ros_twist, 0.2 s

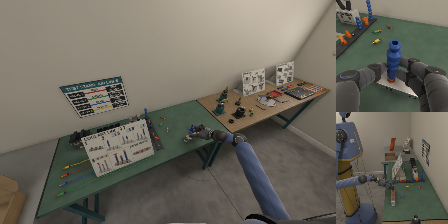R 734 -284 999, 68 46 -57, 54 -84 -2, 16, tips 0 -20 176, 15 19 178, -15 19 178. Camera 137 -17 1760, 75 -8 -66, -11 -99 0

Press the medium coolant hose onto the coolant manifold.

twist: {linear: {x: -0.004, y: 0.000, z: -0.052}, angular: {x: 0.00, y: 0.00, z: 0.00}}
gripper: {position: 0.002}
thumb: {thumb_x: 0.000, thumb_y: 0.000, thumb_z: 0.000}
index: {index_x: 0.000, index_y: 0.000, index_z: 0.000}
middle: {middle_x: 0.000, middle_y: 0.000, middle_z: 0.000}
